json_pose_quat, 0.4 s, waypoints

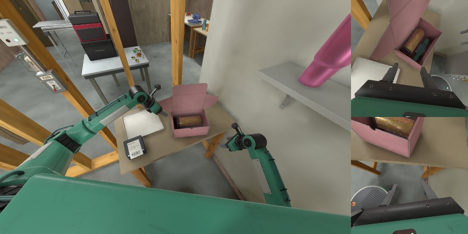R 516 -255 931, 42 30 -86, 70 -71 9, 62. L 610 143 1061, 32 -44 -84, -78 -62 4, 62. Base. Head 7 50. Camera 131 9 1590, 64 8 -76, 12 -99 0
{"right": {"position": [0.516, -0.255, 0.931], "rotation": [0.060, -0.887, -0.376, -0.260], "gripper": 0.062}, "left": {"position": [0.610, 0.143, 1.061], "rotation": [0.138, 0.866, -0.411, 0.248], "gripper": 0.062}, "base": [0.000, 0.000, 0.000], "head": [0.118, 0.868]}

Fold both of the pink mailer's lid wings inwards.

{"right": {"position": [0.603, -0.220, 0.970], "rotation": [0.118, -0.861, -0.401, -0.290]}, "left": {"position": [0.661, 0.205, 1.076], "rotation": [0.125, 0.878, -0.316, 0.338]}}
